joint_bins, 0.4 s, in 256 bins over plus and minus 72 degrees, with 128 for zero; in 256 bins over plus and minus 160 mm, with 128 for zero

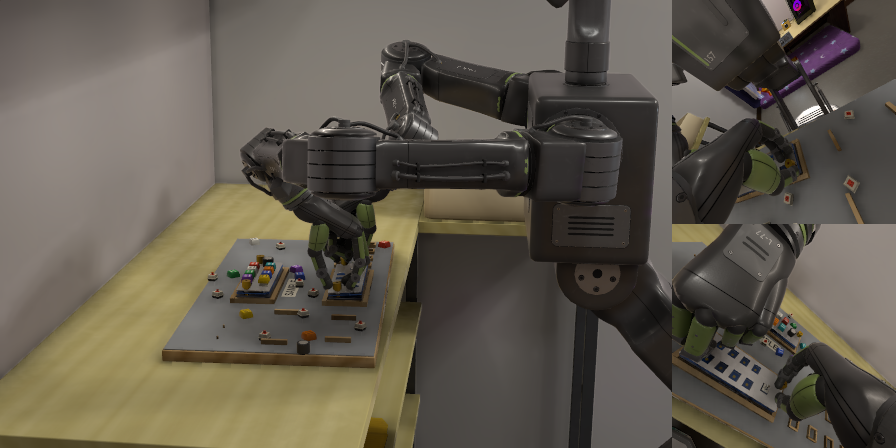R joints 101 33 -108 135 52 -82 105, 384 -73 55, -1 0 -100, 100 5 0, 10, tips 10 33 123, 21 48 120, 6 67 126, -10 42 58, -22 41 52. L joints 93 21 -100 85 129 -92 -107, 386 58 56, 0 0 -100, 98 19 0, 16, tips 21 -32 124, 24 -66 126, 6 -60 123, -10 -42 58, -22 -41 53. Torso joints 342. Base. Camera 175 1693 581, 13 -96 -26, -99 -13 0

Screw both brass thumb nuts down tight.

134 148 119 124 138 181 53 67 129 128 129 128 133 130 129 125 128 128 128 132 128 127 131 129 148 127 147 127 164 177 60 127 128 128 128 129 128 128 128 128 128 129 133 128 129 131 130 128 128 128
